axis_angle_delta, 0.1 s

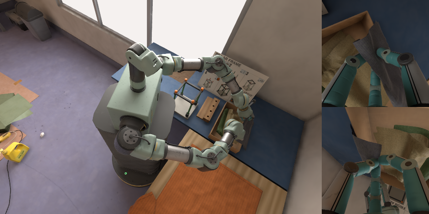R 666 108 885, 51 26 -82, -60 79 -12, 2, tips 0 -1 145, 12 8 144, -11 7 144. L 733 259 879, 57 3 -82, 80 -24 55, 0, tips 0 12 148, 4 -4 149, -6 -4 148. Base. Camera 182 -427 1875, -6 53 -85, 97 22 7

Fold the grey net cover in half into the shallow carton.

right position: -2.1 0.9 -1.0; rotation: -0.31 0.95 0.00 4.7; gripper: 0.0; thumb: 0.0 0.4 -0.2; index: -0.3 -0.3 -0.2; middle: 0.3 -0.2 -0.1
left position: -1.9 0.8 -0.8; rotation: 0.07 1.00 0.00 4.6; gripper: 0.6; thumb: 0.0 -1.5 -0.8; index: -1.8 1.2 -1.3; middle: 1.8 1.1 -1.2
base: 0.0 0.0 0.0
